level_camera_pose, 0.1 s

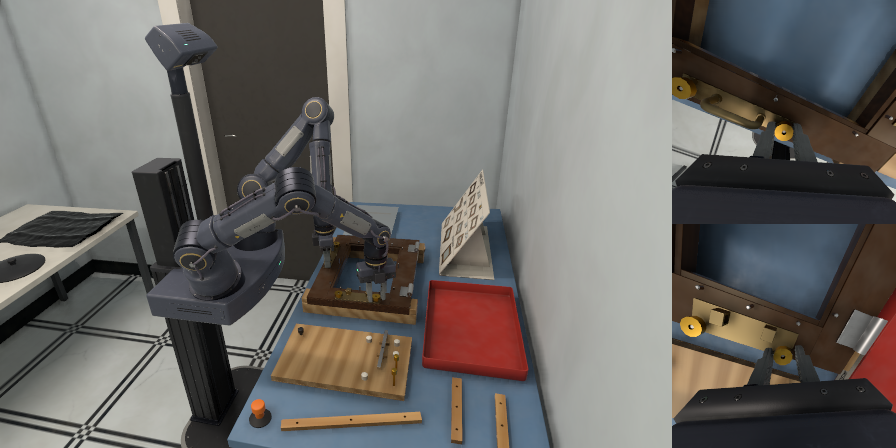R 82 817 1116, 0 100 0, 98 0 20, 31. L -76 817 1335, 0 100 0, 11 0 -99, 24. Base. Camera 907, -2 45 89, 100 5 0
R520704529500600500598500520031 L481704584500600500511500401024 B500500500

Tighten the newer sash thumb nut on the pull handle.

R520704529500600500577500564031 L481704584500600500469500405039
